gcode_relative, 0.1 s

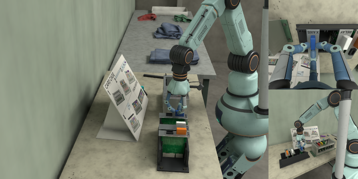R 315 330 1009, 0 -1 -100, 51 86 0, 17, tips 0 -18 145, 14 8 144, -14 8 144. Base. Camera 408 1546 1668, 7 -90 -42, -100 -8 1

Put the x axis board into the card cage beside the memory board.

G91 G1 X0.0 Y0.0 Z0.0 A0.0 B0.0 C0.0 S12.9
M100 (thumb) 0.0 -11.5 5.0
M100 (index) 15.2 8.9 7.5
M100 (middle) -14.2 7.8 7.4
